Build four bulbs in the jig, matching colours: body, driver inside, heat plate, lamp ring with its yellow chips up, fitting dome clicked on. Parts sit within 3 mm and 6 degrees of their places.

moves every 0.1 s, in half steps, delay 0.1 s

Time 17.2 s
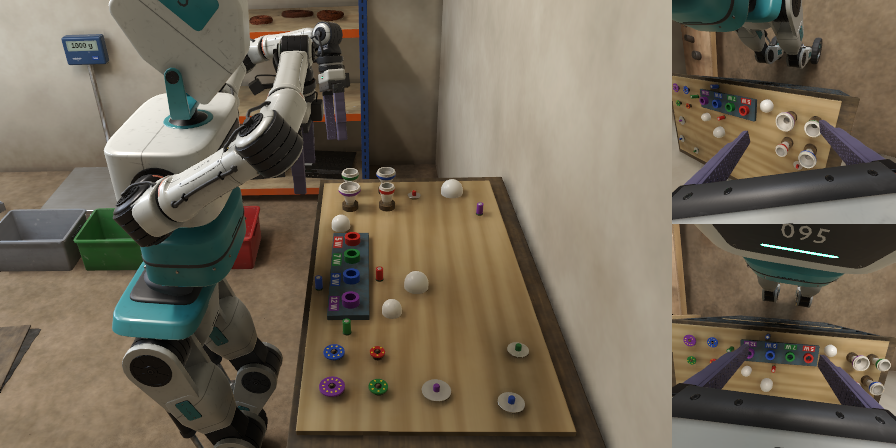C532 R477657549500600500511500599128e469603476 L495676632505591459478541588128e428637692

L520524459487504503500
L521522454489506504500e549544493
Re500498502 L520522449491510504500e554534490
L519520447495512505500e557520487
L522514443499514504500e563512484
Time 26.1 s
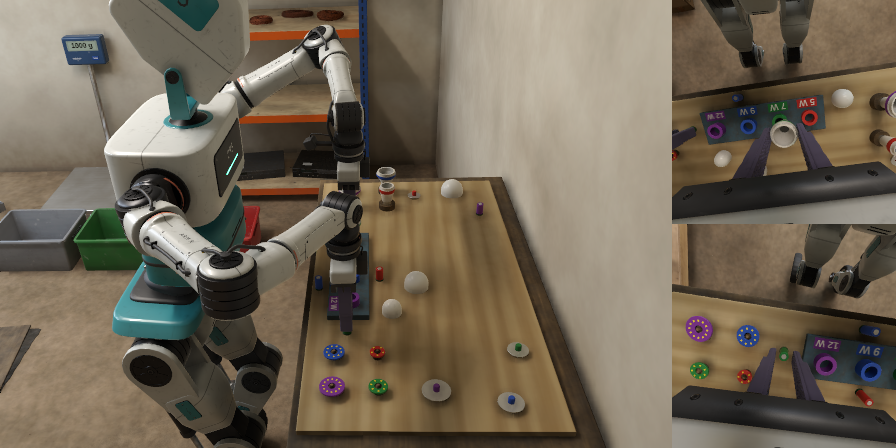C532 R496714496500600500504500600030e454640434 L500696557499600500504500600047e489613629

hold
hold
hold
hold
L502506500
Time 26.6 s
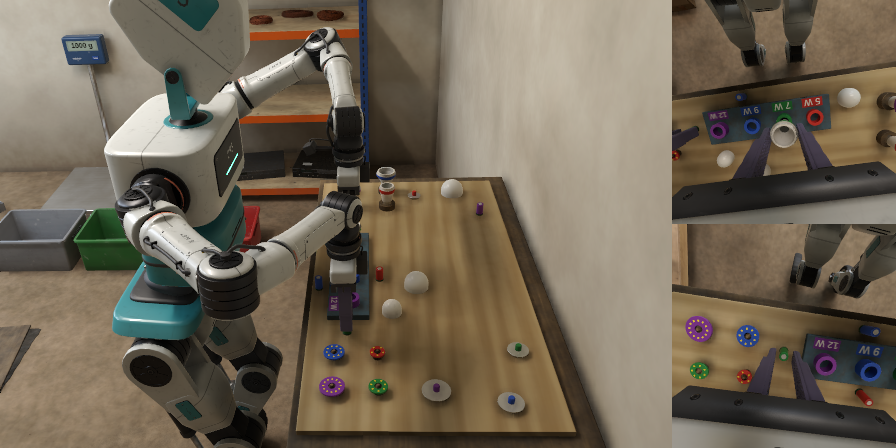C532 R496714496500600500504500600030e454640434 L500697556499600499504501600047e489613629

L502514500
L500522500
L498528500
L498526500
L500522502
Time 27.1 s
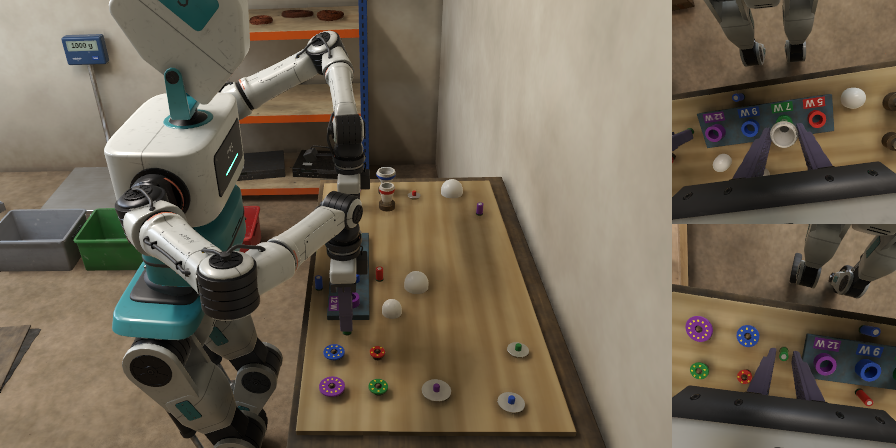C532 R496714496500600500504500600030e454640434 L500703556499600499504501600047e491616628

L502512500
L500504500
hold
hold
R500500500500500500483 L500500500500500500525
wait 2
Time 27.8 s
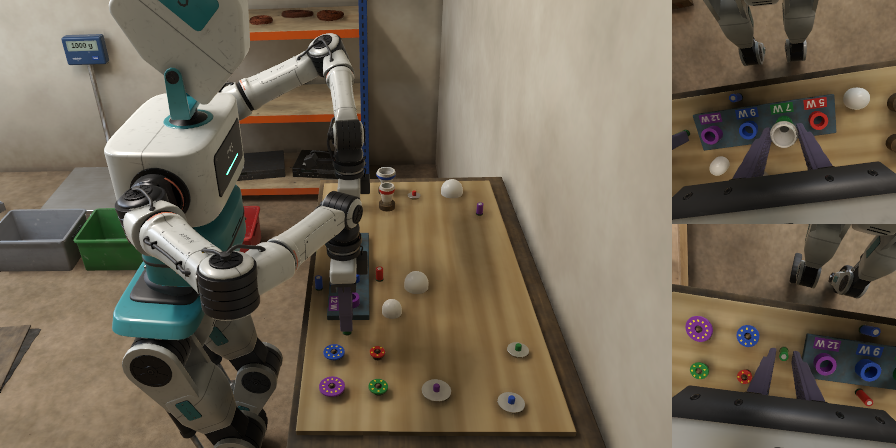C532 R496714496500600500504500600030e454640434 L500704556499600499504501600047e491616628

hold
hold
hold
R500492500 L500488500
R500478500500500500496 L500466500
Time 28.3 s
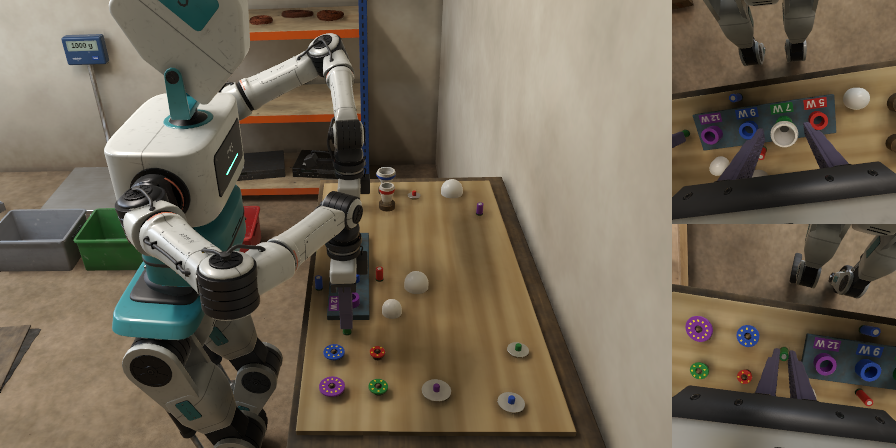C532 R496713496500600500504500600016e454639434 L500703556499600499504501600072e491616628

R501464513 L500454516
R502454535 L501454541e478476542
R505448559 L500464570e472482565
R506448579 L500474595e465494588
R505450592 L501484607e458504597
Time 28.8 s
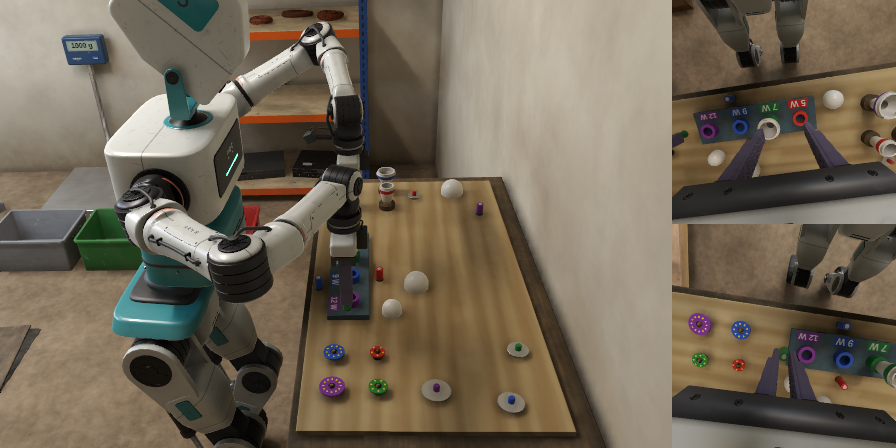C532 R497701507500600500504500600016e462633441 L501693570500600499504501600072e484612643

R506454598 L500492611502500500500
R507460600 L500498611
R507466602 L500504611
R507472602e539472587 L500512611e439532582
R507476602 L501518609e435536575
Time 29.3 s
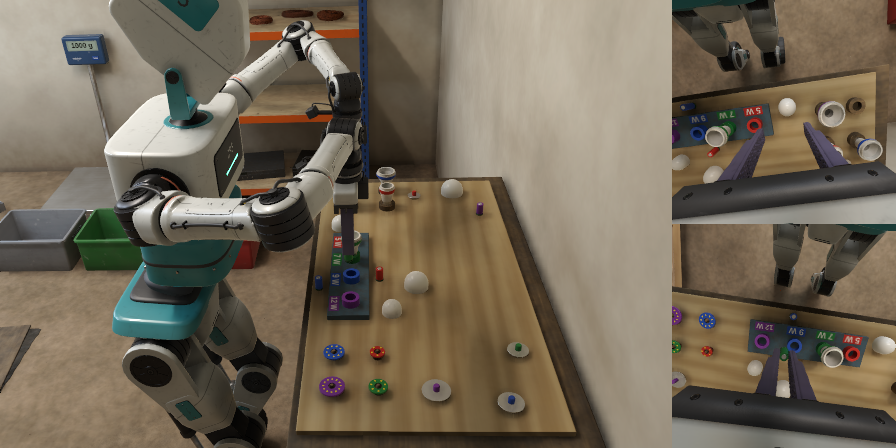C532 R499690535500600500504500600016e476626464 L501693601500600499504501600072e469619669

R506486596 L499520598502500499500e440540562
R505496581 L499524582e450538548
R504506561 L500524560e464528531
R503514540 L501522539
R503512523 L501514523
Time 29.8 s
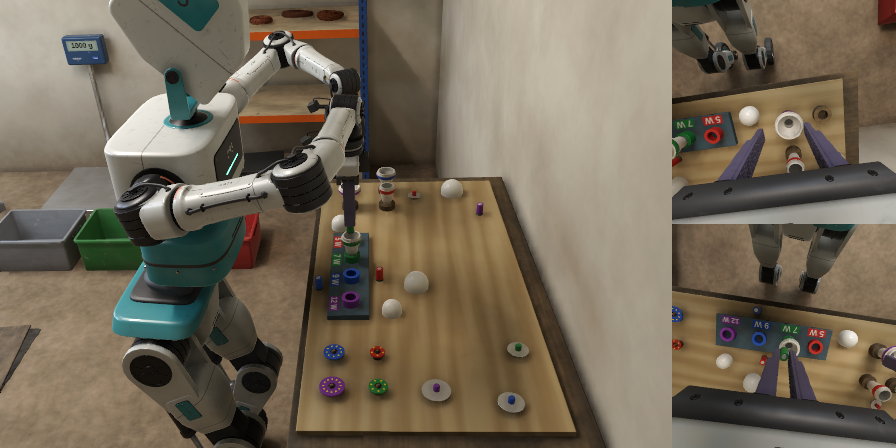C532 R500690554500600500504500600016e481624481 L501698620500600499504501600072e457627681

hold
L500502502
R500500498
hold
R500506500 L500506498
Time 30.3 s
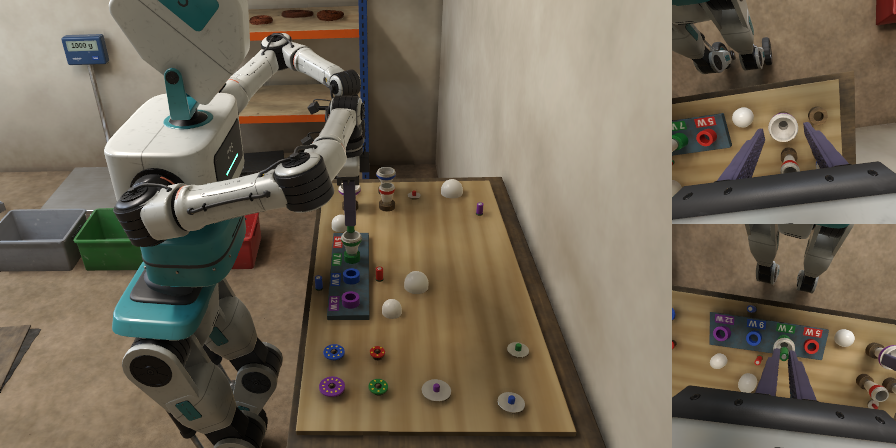C532 R501691556500600500504500600016e481625483 L501700622500600500504500600072e456629682

R500516500 L500520498
R500526500 L500530498
R500534500 L500530498
R500534500 L500526500
R500526500 L500518500
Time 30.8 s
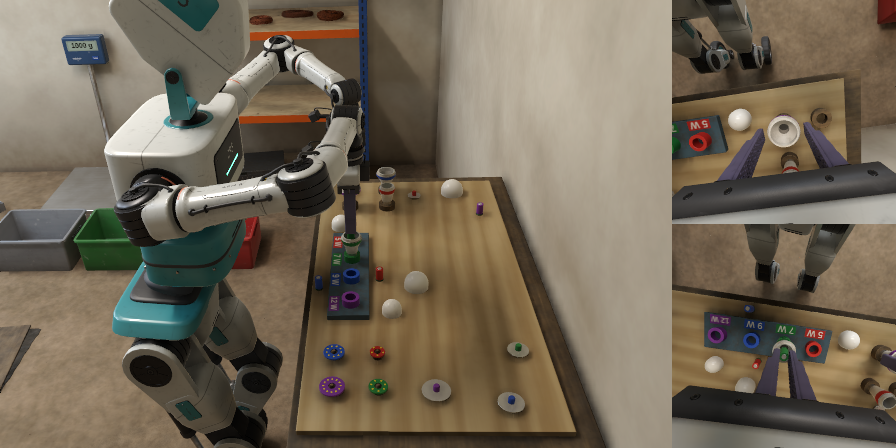C532 R501698556500600500504500600016e482628483 L501707622500600500504500600072e457631682

R500516500 L500510500
L500504500
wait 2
R500498500500500500510 L500500500500500500484
hold
R500500500
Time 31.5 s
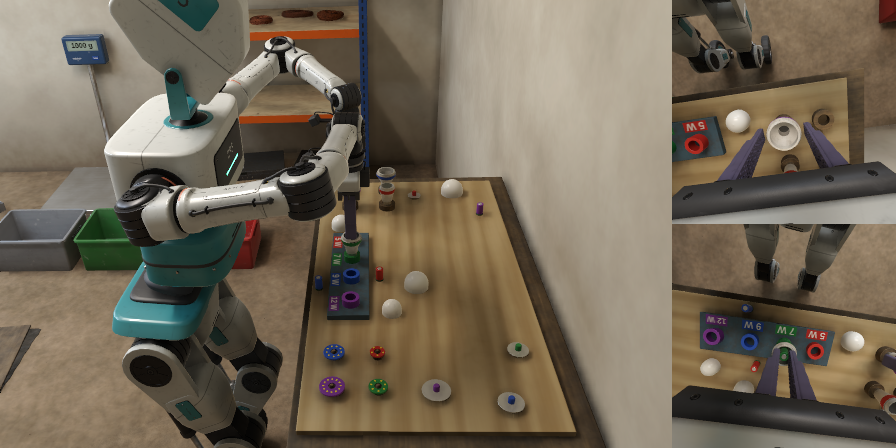C532 R501700556500600500504500600016e482629483 L501708622500600500504500600072e457631682

hold
hold
hold
R500498500 L500494500500500500496
R500486500 L500468500
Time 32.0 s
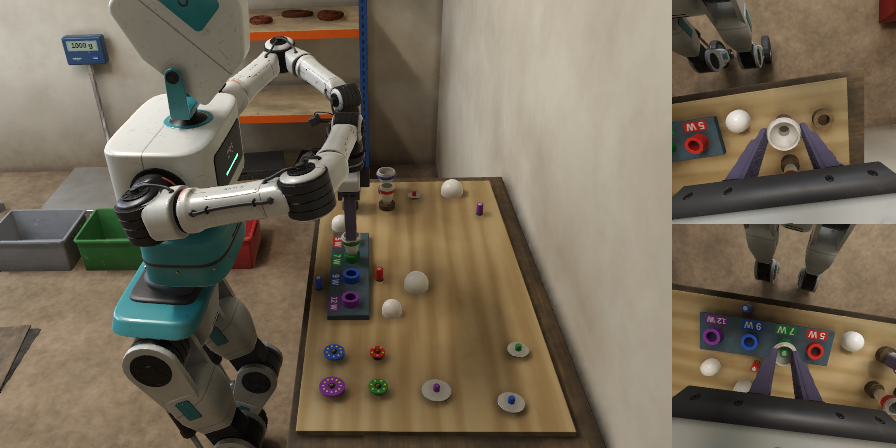C532 R501700556500600500504500600026e482629483 L501708622500600500504500600059e457631682

R505474497 L501444496
R521470480499500496500 L501442471
R543474459500502492500 L499454444e535458467
R562480439500502490500 L499460419e551448450
R573488427499502487500 L500460403e558448438
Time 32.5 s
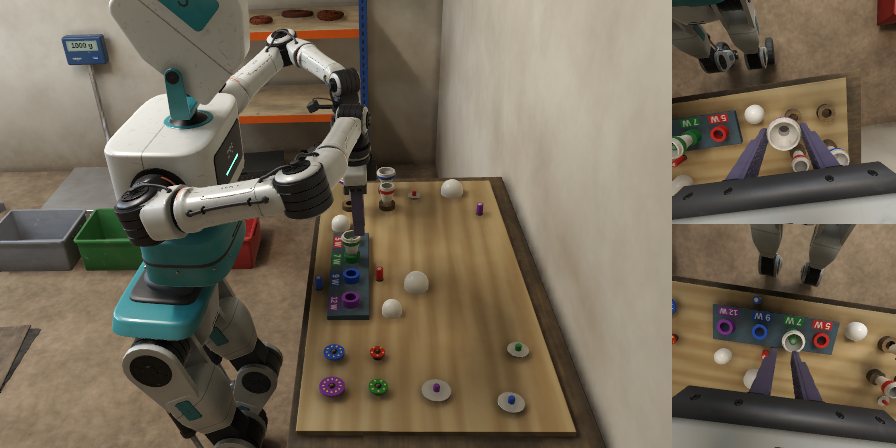C532 R509693548505600500505500600026e480626477 L501694611500600501504499600059e463622676

R578498424497502487500 L498466395e560452428
R578504424499502487500 L499470393e555456423
R578506424499502487500 L498472395e550460417
R578508424497502485500 L499476393e545466414
R579510426497500485500 L499480393e540472409
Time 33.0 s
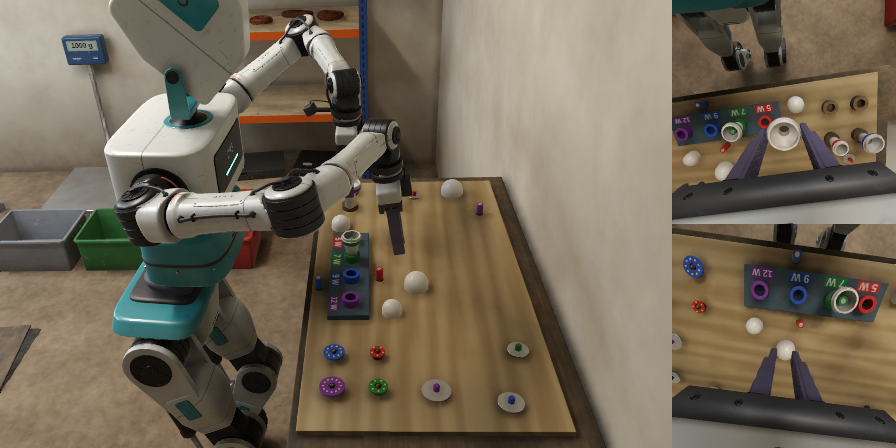C532 R530693527517598498507500600026e477628466 L500686582500600501504499600059e478610653

R577514426499500485500 L499482393e535476405
R577516426499502485500 L499484391e529480404
R577516426499502485500 L497486390
R577518426497502485500 L497492390
R577518426497502485500 L499496391
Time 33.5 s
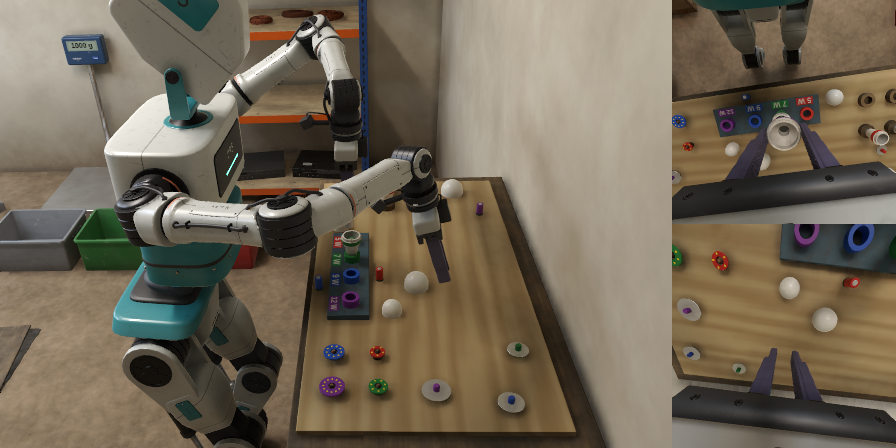C532 R552698506530595497508501600026e475633459 L499682552500600501504499600059e486606625

R577520428499502485500 L499502393e508504399
R577522426499502485500 L499510393e500508397
R577526428499502485500 L500524395e497520399
R574528429499502485500 L501536402e496530404
R564526439499502487500 L502544424
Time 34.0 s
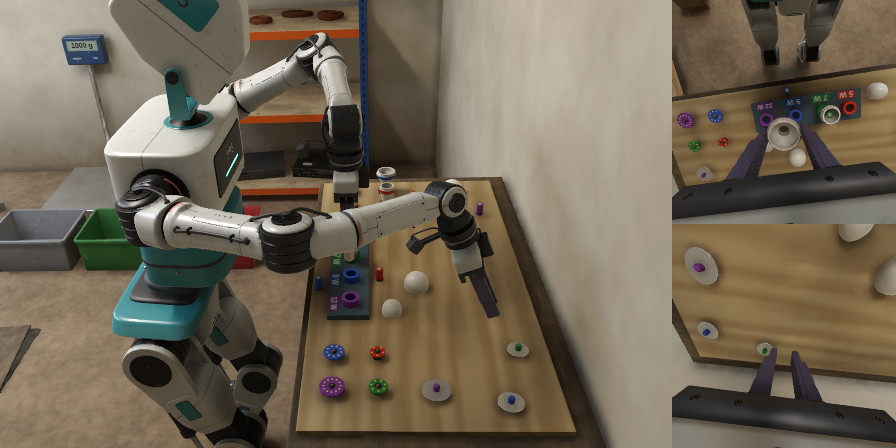C532 R572705486541591496510500600026e476640459 L499686523500600501504499600059e486610596

R552524455498502489500 L501550451
R537518472498502491500 L502546476
R525514481499500494500 L502536490
R512508491 L503518497
hold
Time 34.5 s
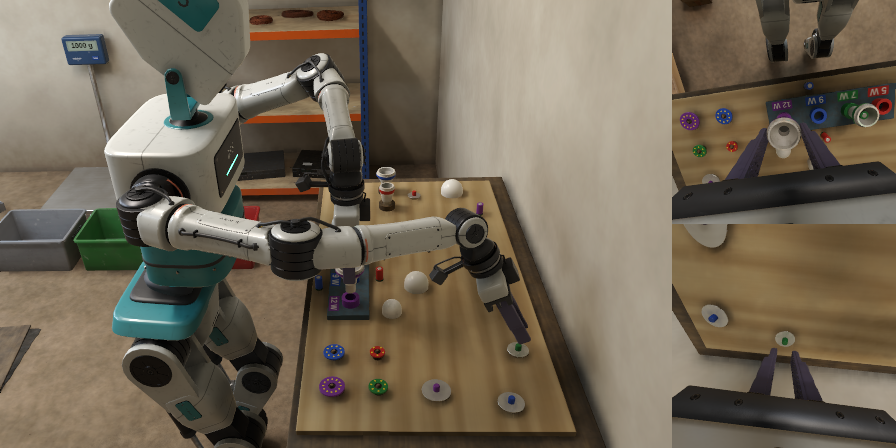C532 R581710477546588495510500599026e478644462 L499697515500600500504500600059e487616588

L500500502
hold
R500502500
R500512500 L500506500
R500522500 L500514502
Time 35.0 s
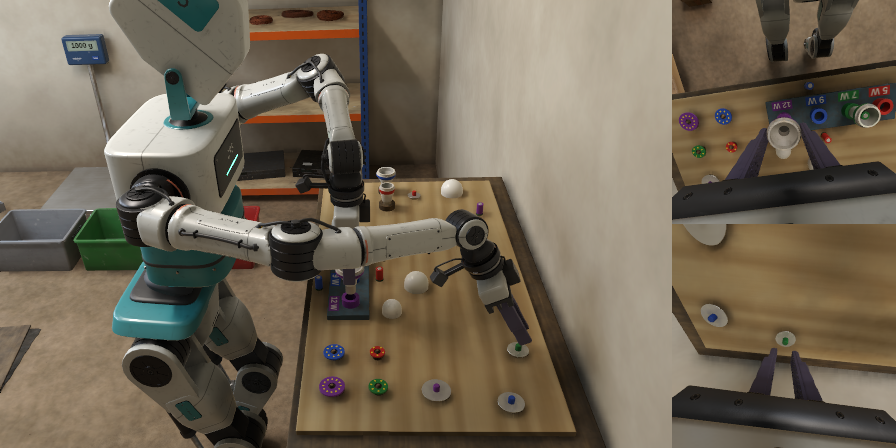C532 R581710477547588495510500599026e478645462 L499697515500600500504500600059e487617588

R500528500 L500524502
R500528500 L500528500
R500520500 L500528500
R500512500 L500522500
L500512500
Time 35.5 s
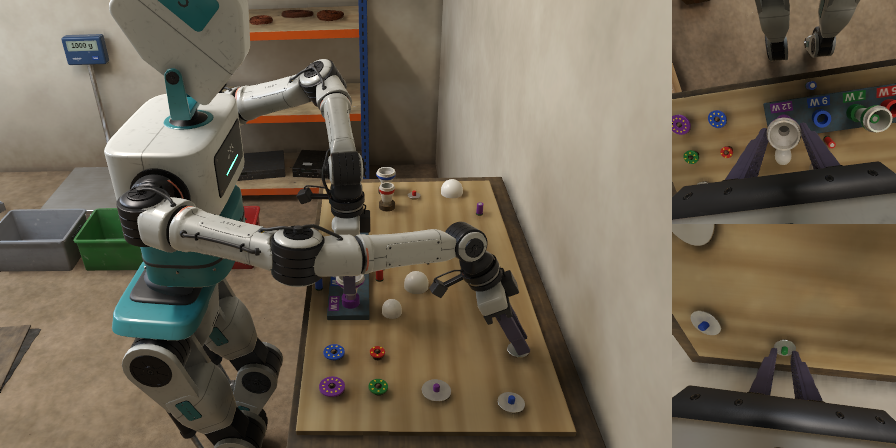C532 R582716477547588495511500599026e478648463 L499704516500600500504500600059e488620588

hold
R500500500
hold
R500500500500500500483 L500500500500500500510
hold
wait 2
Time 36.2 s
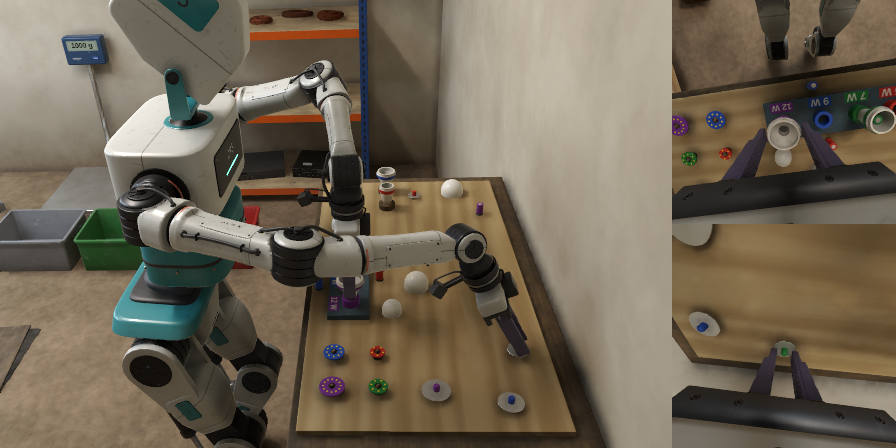C532 R582717477547588495511500599011e478648463 L499705516500600500504500600069e488620588

hold
hold
R500500500500500500497 L500496500
L500476500
L503458505
L521458524500498498500
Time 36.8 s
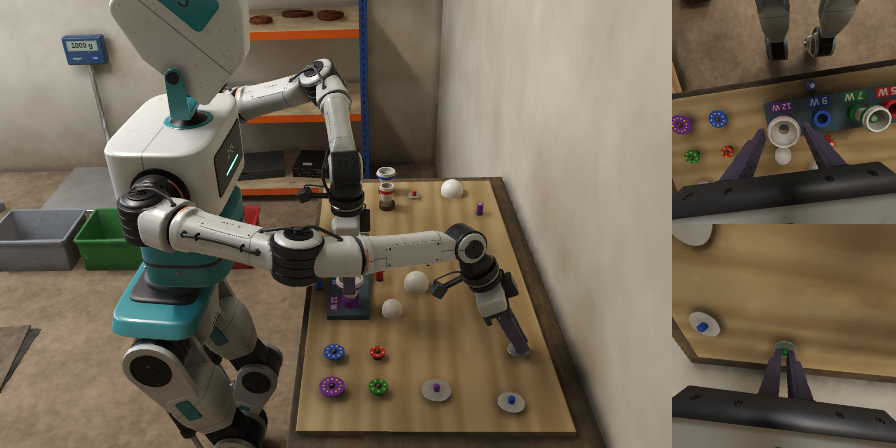C532 R581717477547588495511500599011e478648463 L499700516500600500504500600069e488618589

R500498500 L541468545499500496500
R500486500 L561478562499500494500e509480558
R497472505 L571486574500500492500e508482562
R481464520 L576490580500500492500
R460462538 L575496582500500492500
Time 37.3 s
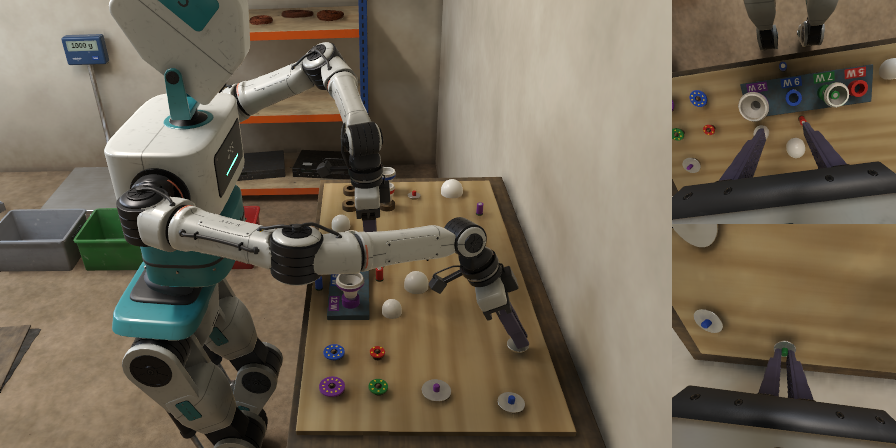C532 R580712479547588495511500599011e477645460 L516694533507600499504500600069e490613604

R443462556 L576500580500500492500
R433462566 L576502580502500490500
R427466573 L578504580502500490500
R425470575 L576504580500500492500e500504551
R425474575 L578506580500500492500
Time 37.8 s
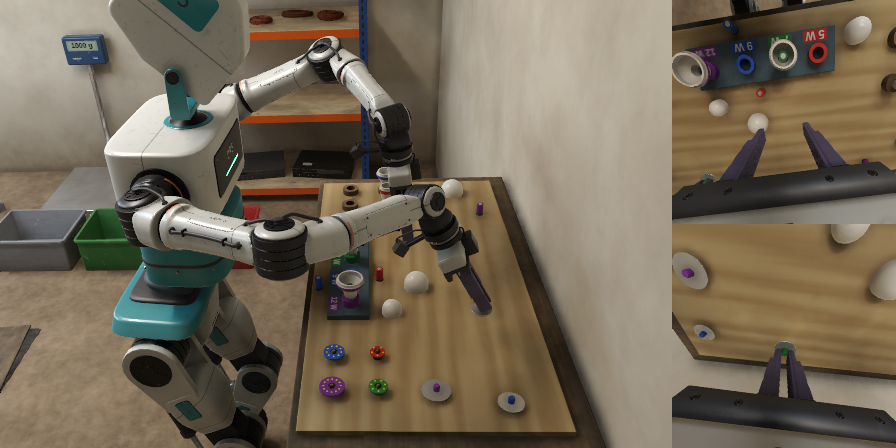C532 R562702497547588495511500599011e472637453 L537695555514599499504500600069e491615621

R425476575e497468503 L578508580500500490500
R425476575 L576510580500500490500
R424478577 L576510580500500492500
R424482579 L576512578500498492500
R422484576 L576514578500498490500
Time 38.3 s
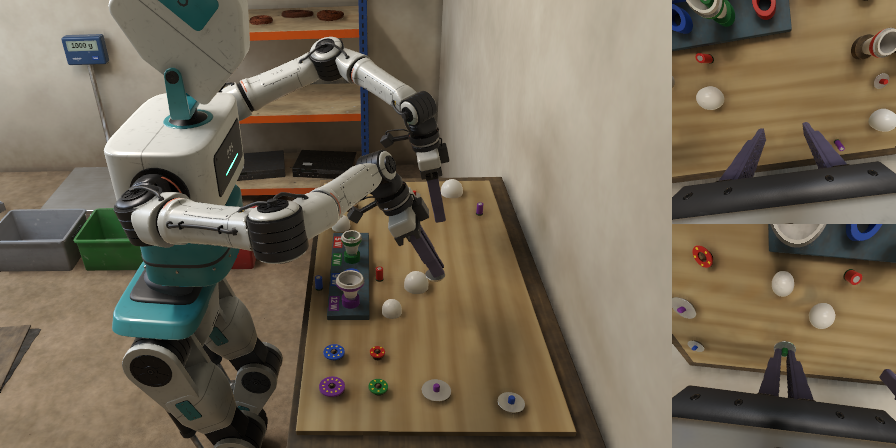C532 R541695518547588495511500599011e472629456 L558697577522598499504500600069e492620632

R422484576 L576516580500500490500
R424484577 L576516580500500490500
R424488577 L576520578500500490500
R425490575 L573522575500500492500
R423494574 L562522566500500492500
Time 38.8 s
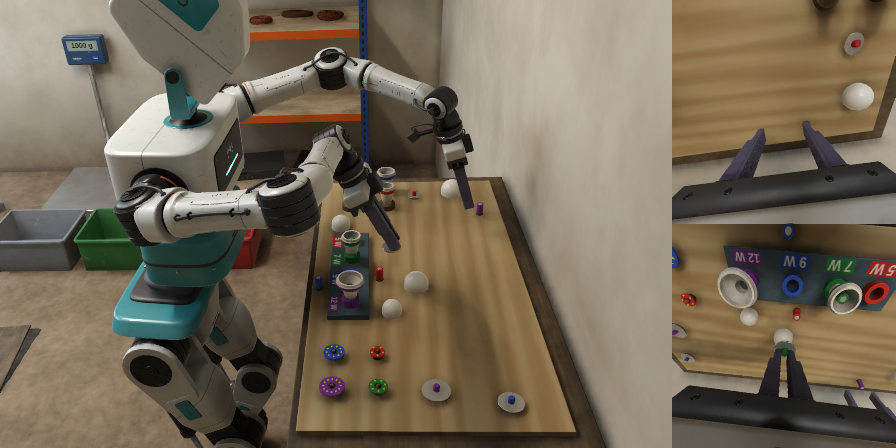C532 R522692536547588495511500599011e476625465 L576702596529596499504500600069e493627636

R425498575 L552520551500500492500
R435502565 L536516537
R447506551 L525512522501500496500
R463510536 L514508510
R476512525
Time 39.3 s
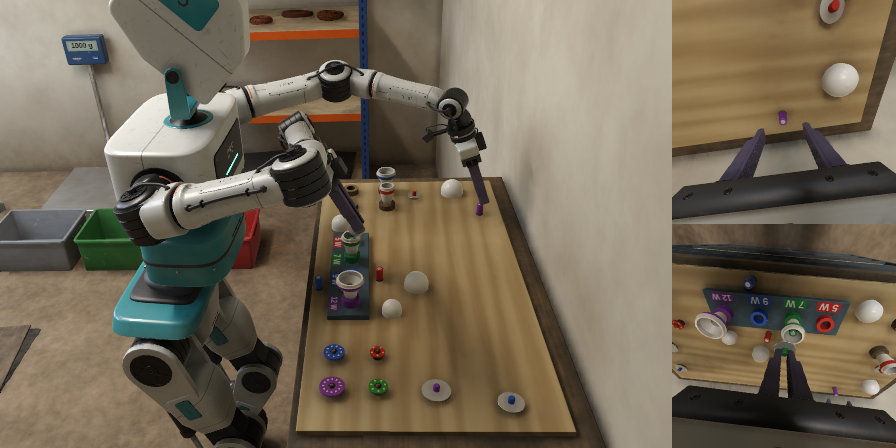C532 R504692554547588495511500599011e481622484 L588707608533594499504500600069e495635634

R489508512
R497502503 L498500500
R500500500
hold
L500502500500500500461
R500506500 L500512498
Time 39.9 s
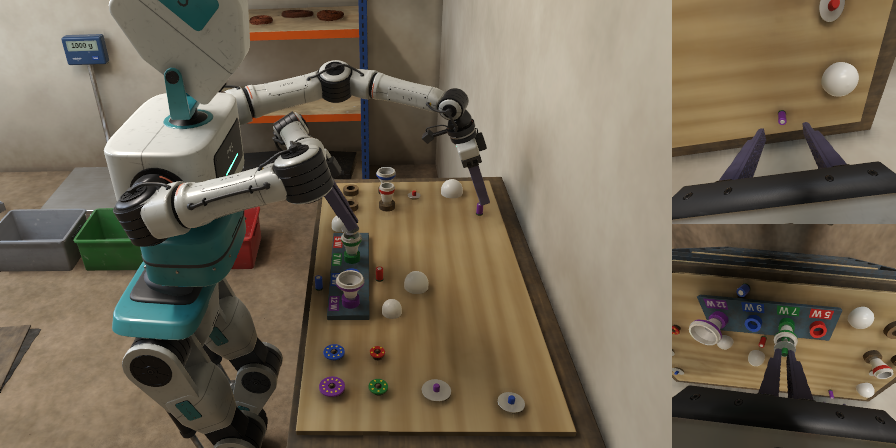C532 R502693556547588495511500599011e481622486 L587707608534594499504500600069e495635634

R502512500 L500522498
R502514500 L502526499
R500514500 L502524500
R498514500 L500518500
R500510500 L500512500
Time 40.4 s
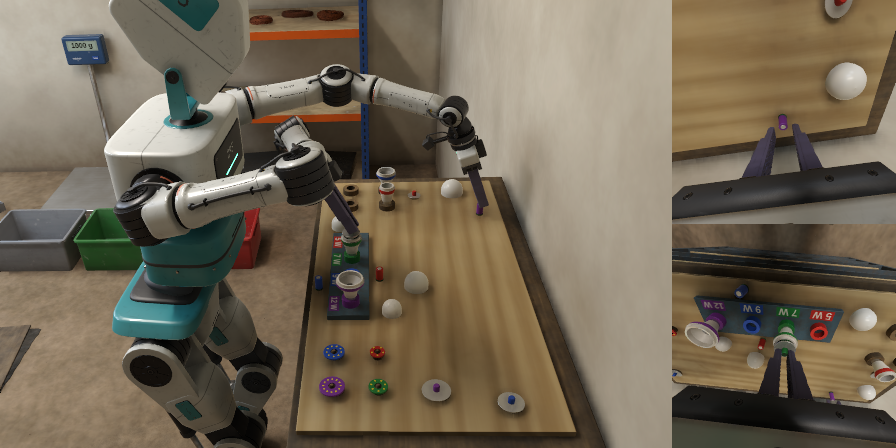C532 R502696556547588495511500599011e481624486 L588712608534594499504500600030e495638634

L500506500
R500502500
hold
hold
R500500500500500500515 L500500500498500500483
hold
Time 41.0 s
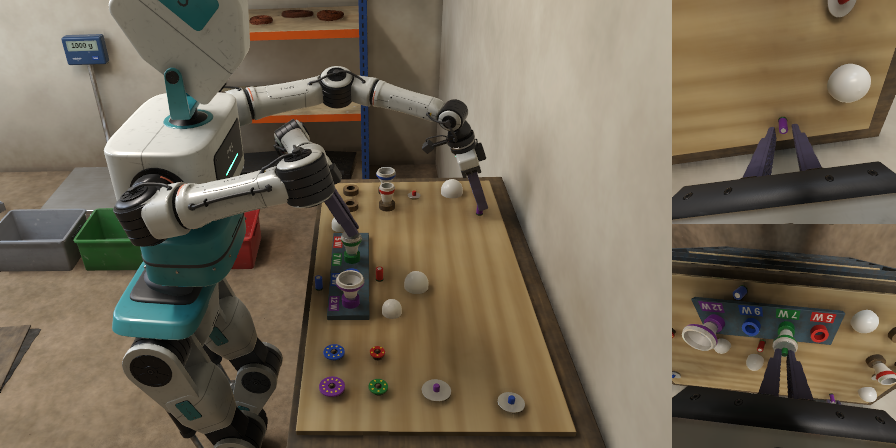C532 R502698556547588495511500599011e482624487 L588713608534594499504500600030e495639634

hold
hold
hold
hold
R500496500 L500498500500500500496
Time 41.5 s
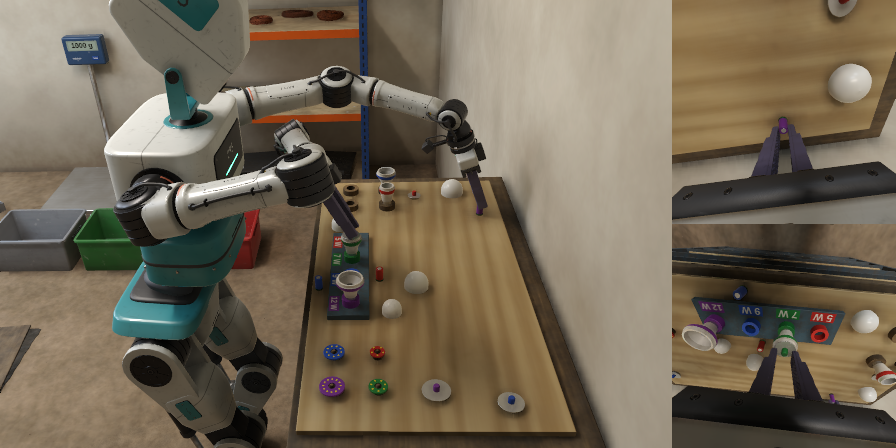C532 R502698556547588495511500599026e482624487 L588713608534594498504501600016e495639634

R500478500 L500486500
R501460496 L497472497
R507462477501502504500 L482464481500502500500e494466509
R515474454501502506500 L464466463502504500500
R522484433500502508500 L447466444502506500500
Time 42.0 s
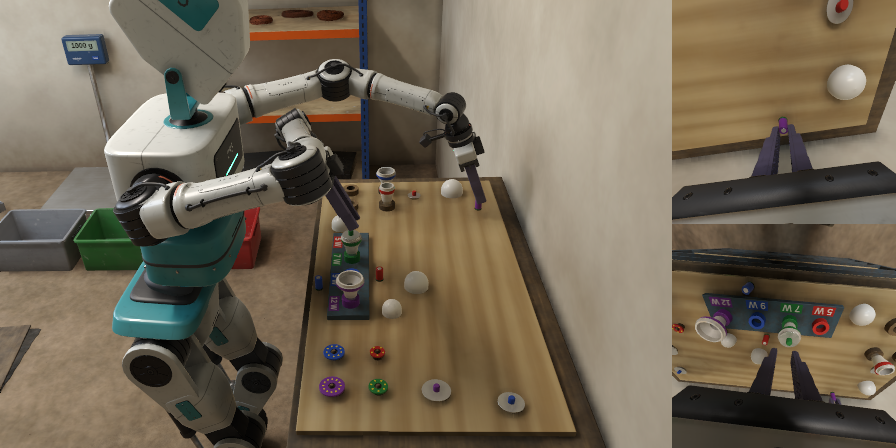C532 R504690551544589495511500599026e480621480 L584707604534594498506500600016e493632637

R526492424502502511500 L438466434500508500500
R528500418502502511500 L435470429500508502500
R528504416502502511500e471510423 L433474429500508502500
R528508416502504511500 L431476426500508502500
R528510418500504510500 L431476428500508502500
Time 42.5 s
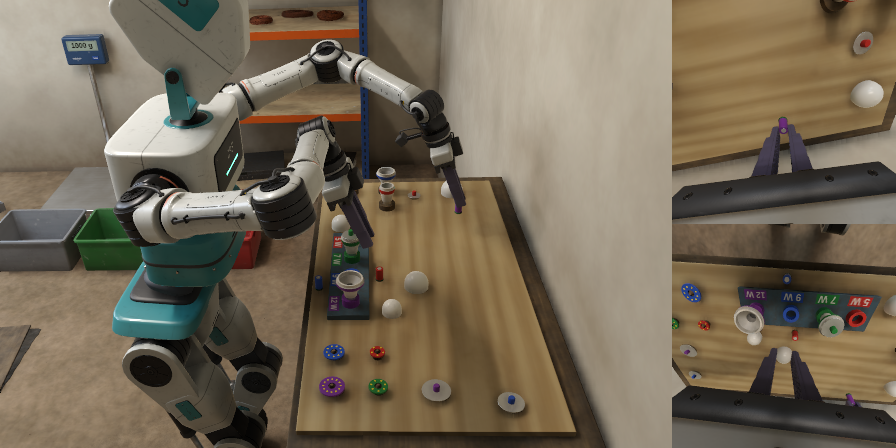C532 R512690529535594496514499599026e472625458 L566698584534594496513499599016e490621639

R527512420500502510500 L433478427500508502500
R528514418502502511500 L433480427498508501500
R528516416502504511500 L431482428500508500500e493468476
R528516418500504510500 L431482428500508500500
R527516420500502510500 L431482426500508502500
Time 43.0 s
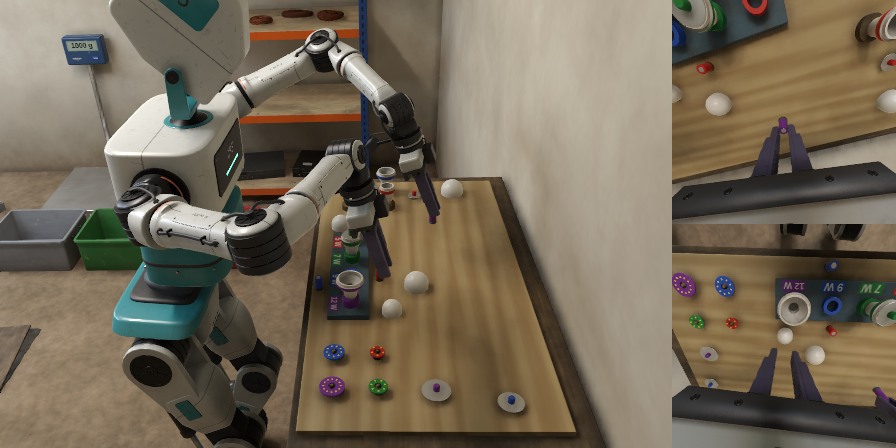C532 R519694506525597496516500599026e464630444 L547693564534594493520499598016e488613633

R527518420502502511500 L431484426500508502500
R528520418502504511500 L431486426500508502500
R528520418500504510500 L433486427500508500500
R527520420500502510500e487508487 L433488427500508500500e494476449
R527522422502502511500e490510489 L431490426500508502500
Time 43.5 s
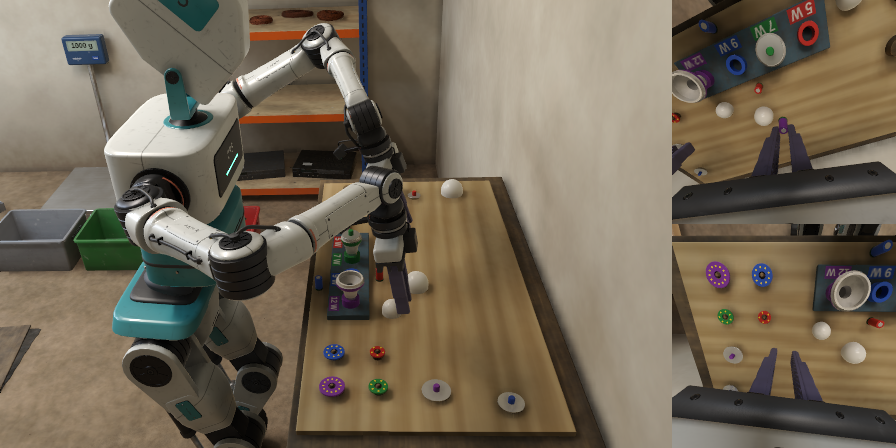C532 R526699484514599497518500598026e459635438 L528689544533594491527499596016e488608621

R527524420502504509500e497508495 L429492426500508502500
R527526420500504508500e500512498 L431494426498508500500
R527526420500502508500 L431496426498508500500
R524528424500502510500 L433498429500508500500
R523526436500502508500 L441504437500508502500
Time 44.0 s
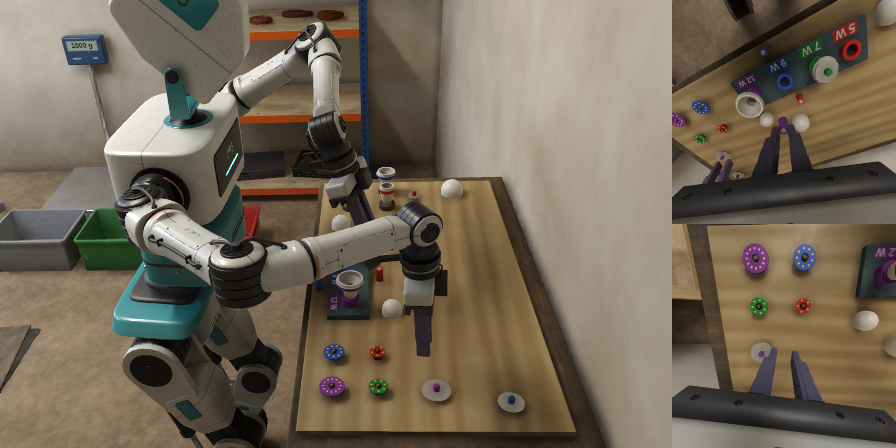C532 R533706462504600499521500598026e460638438 L509687524532594489534499594016e485604604

R518524449501502506500 L453508448
R513518464499502504500 L467510465498504500500
R507514477499500504500 L477510476
R505508489 L489506487500502500500
hold
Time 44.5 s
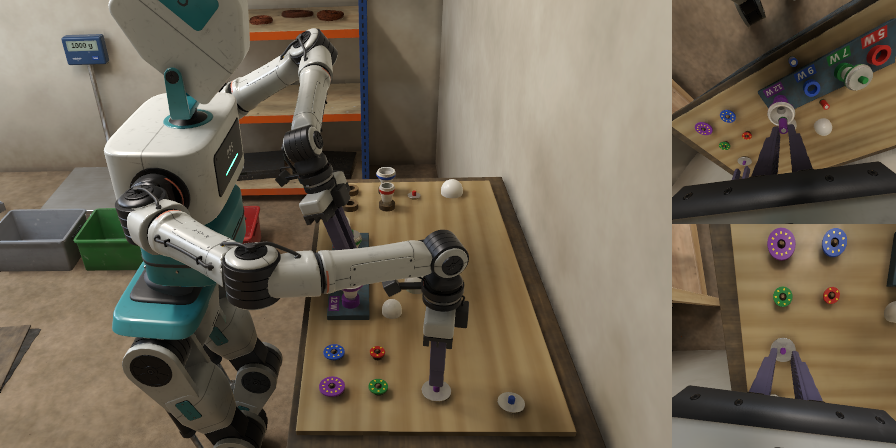C532 R536711453499600500521500598026e463641441 L500690515532594487538500593016e483605595

hold
hold
R500510500 L501510502
R498522500 L501522502
R498528500 L500532500
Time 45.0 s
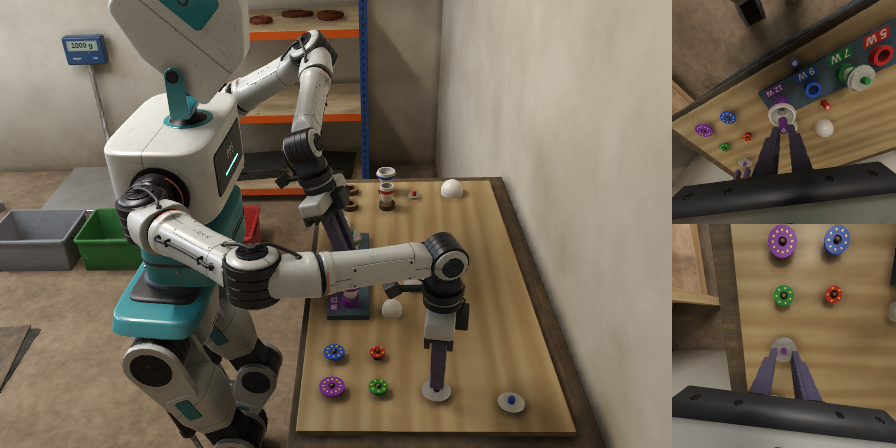C532 R536713453500600499521501598026e463642441 L500692515532594487538500593016e484606595

R500526500 L500534500
R500520500 L500528500
R500514500 L500520500
L500510500
L500504500
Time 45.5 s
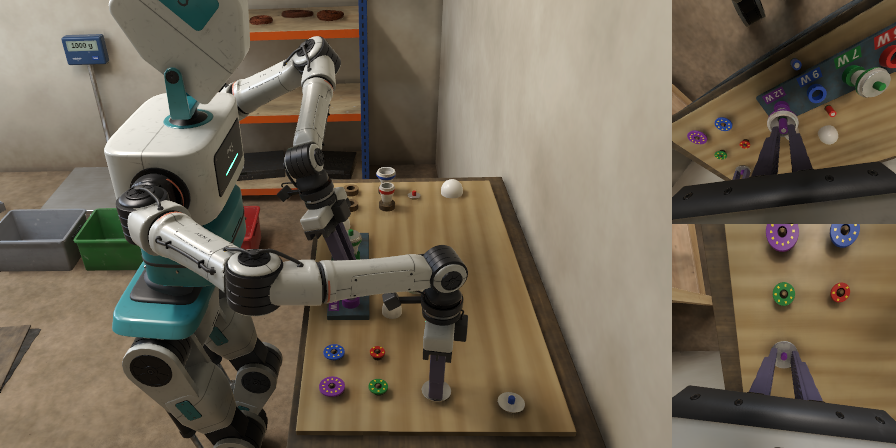C532 R536718453500600499521501598026e463644441 L500698515532594487538500593016e485609594

hold
hold
R500500500500500500483 L500500500500500500538
hold
hold
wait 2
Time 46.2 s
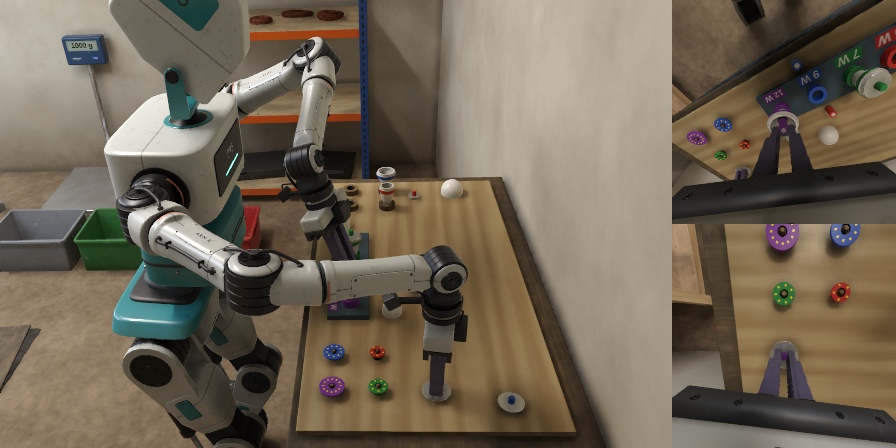C532 R536718453500600499521501598011e463644441 L500699515532594487538500593016e485609594

hold
R500500500500500500497
hold
R500498500 L500498500
R500486500 L500484500
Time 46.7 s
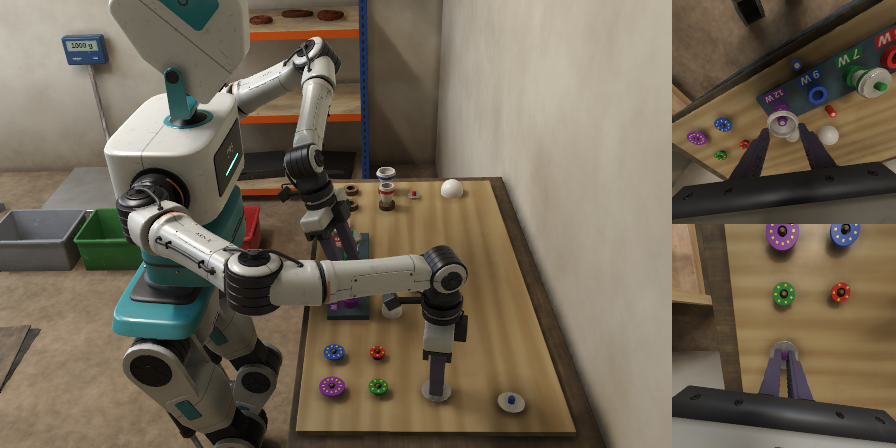C532 R536718453500600499521501598011e463644441 L500698515532594487538500593054e485609594

R500472502 L501470504
R492464515 L506466528500498502500e497480532
R483464529 L512470554501494506500e501480556
R476462542 L520476579502492509500e507486576
R470464550 L523482594502492509500e508492588
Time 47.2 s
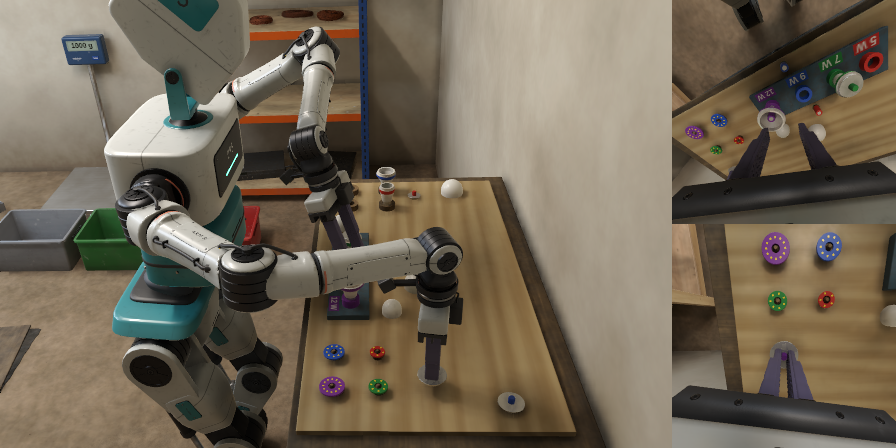C532 R533709459500600499521501598011e461640439 L503691526529595489534501594054e485604605

R466466556 L523490602502490509500e505498594
R464468557 L523496602504490511500e501504593
R463472559 L523498602504492511500e495508589
R465476560 L525500603504490509500
R463476559e498480501 L525502601504490509500
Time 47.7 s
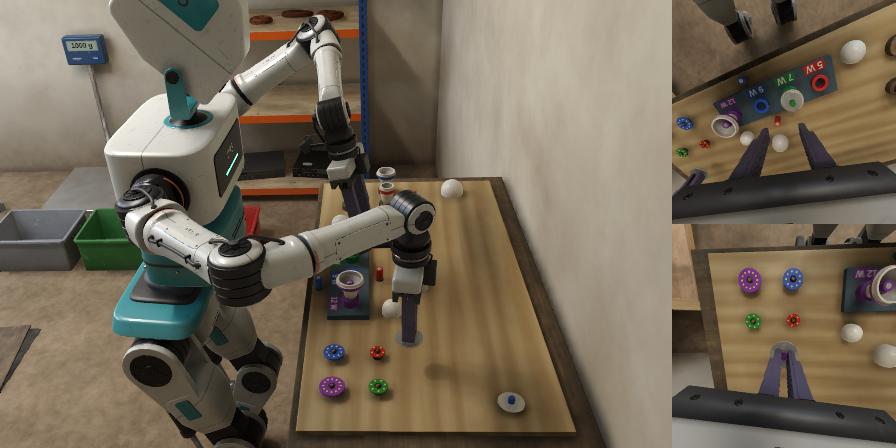C532 R524701474500600499521501598011e458636438 L510689554521597492526502597054e485606631

R463478559 L524506600504490509500
R463480559 L523506602504490509500
R463480561 L523508602502490509500e477522573
R465482562 L524510600502490511500e474520568
R463484561 L524510600504492509500e473522561
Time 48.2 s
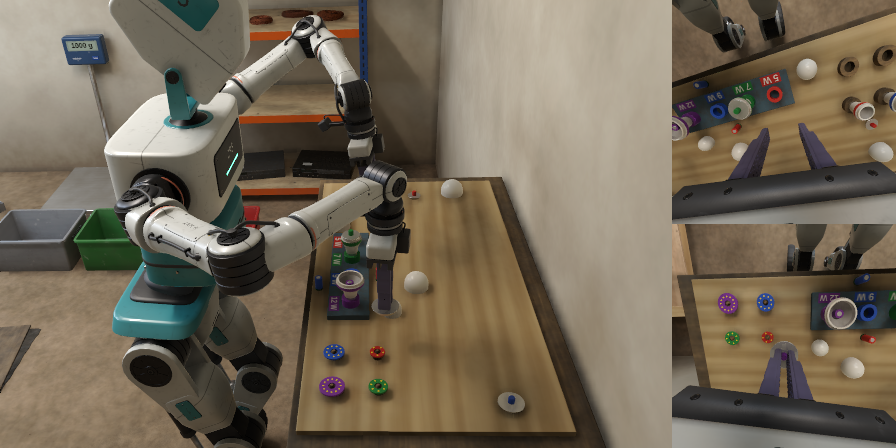C532 R513695491500600499521501598011e460632439 L516691582512599495517503599054e479612653

R463486561 L525512601504492509500e473524555
R462488563 L525516601504490509500e473526551
R462492563 L524518600502490509500e475526545
R463498561 L522522598504490509500
R467504554 L519522583503492507500
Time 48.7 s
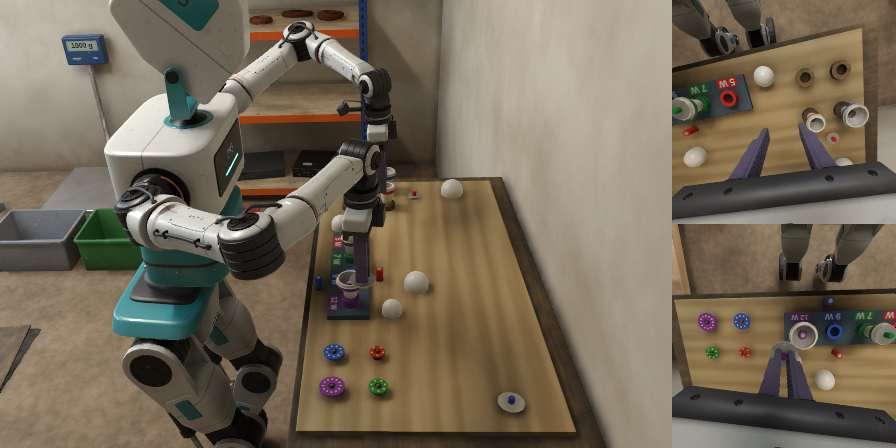C532 R503692508500600499521501598011e464629445 L523696609503600498508502600054e472619667

R473508543 L517520566503494505500
R481510528 L513518548503496505500
R490510518 L507516530
R496508509 L503508515502498500500
hold
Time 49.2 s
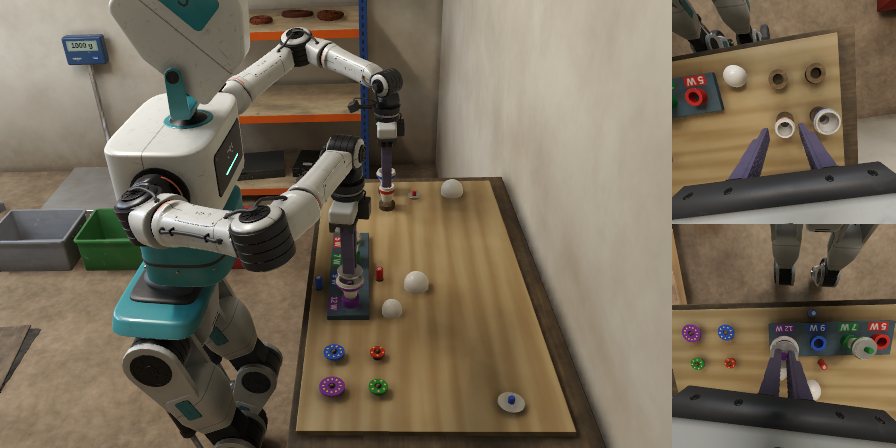C532 R499695516500600499521501598011e467629448 L526700621500600500505500600054e470623671

hold
L500500498500500500500
L502502499
R500506498 L502514499
R500512498 L500524498
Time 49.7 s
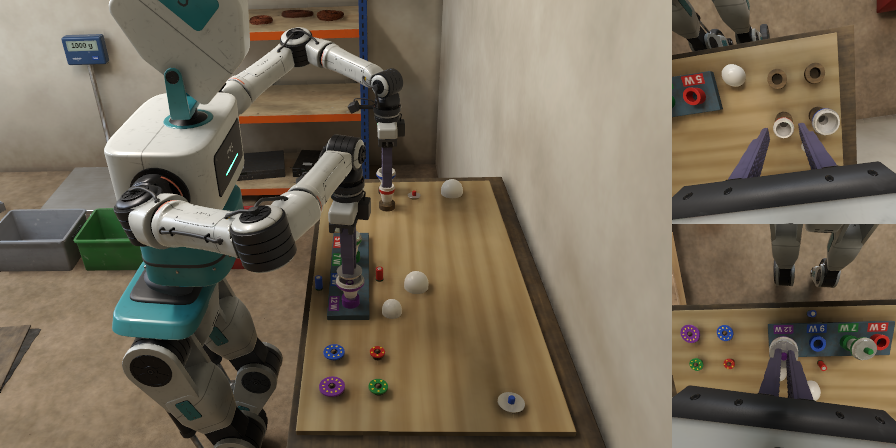C532 R499695515500600499521501598011e467629448 L526701621500600500504500600054e470623670

R500514498 L500530498
R500514500 L500530498
R500512500 L500522500e503500497
R500510500 L500514500
L500506500
